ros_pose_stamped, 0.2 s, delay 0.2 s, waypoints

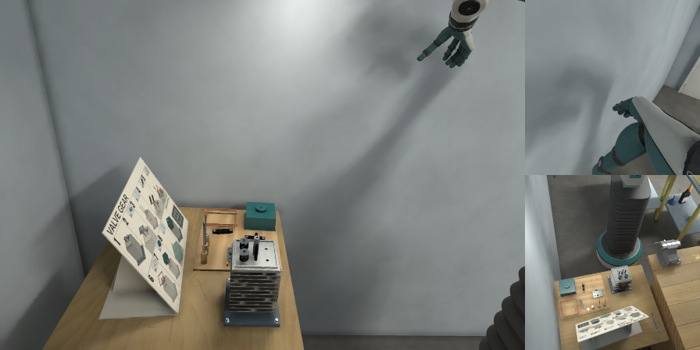R 291 -568 635, 32 -48 -82, -83 -55 0, 96, tips 15 -12 123, 21 106 124, 4 106 125, -13 107 122, -28 104 102. Base. Camera 678 516 698, 8 -90 -43, -99 -13 8
pose: {position: {x: 0.2911, y: -0.5681, z: 0.6346}, orientation: {x: 0.839, y: -0.451, z: 0.269, w: 0.142}}
gripper: {position: 0.0960}
thumb: {thumb_x: 0.0149, thumb_y: -0.0120, thumb_z: 0.1231}
index: {index_x: 0.0211, index_y: 0.1057, index_z: 0.1242}
middle: {middle_x: 0.0039, middle_y: 0.1063, middle_z: 0.1253}
ring: {ring_x: -0.0126, ring_y: 0.1067, ring_z: 0.1216}
little: {little_x: -0.0281, little_y: 0.1044, little_z: 0.1022}
base: {forward: 0.0000, left: 0.0000, turn_left: 0.000}

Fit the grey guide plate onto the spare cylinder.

pose: {position: {x: 0.2913, y: -0.5676, z: 0.6353}, orientation: {x: 0.839, y: -0.450, z: 0.269, w: 0.144}}
base: {forward: 0.0361, left: -0.0719, turn_left: 0.235}
